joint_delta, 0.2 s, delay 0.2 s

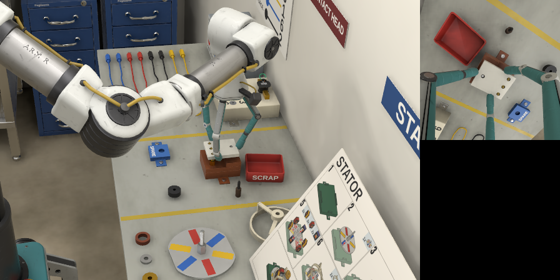R joints 51 34 -52 80 -124 96 38, 569 -169 63, 0 0 -100, -100 8 0, 57, tips 0 -32 198, 32 19 199, -32 19 199. Torso joints 448. Base. Camera 165 -1340 1018, 24 76 -60, 96 -27 4

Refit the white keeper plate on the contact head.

R495498497493496490497485t500508498i481493496m519493496 B500500500
